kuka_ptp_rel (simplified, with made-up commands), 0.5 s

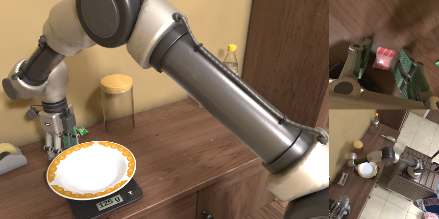R joints 64 52 77 0 50 -10, 501 -717 19, 0 0 -100, -81 -59 0, 54. Camera 614 39 570, -45 -74 -50, -86 51 1

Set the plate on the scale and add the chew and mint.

PTP_REL {A1 -0.01, A2 -0.01, A3 -0.08, A4 0.00, A5 0.09, A6 0.01}
GRIP(31.1)
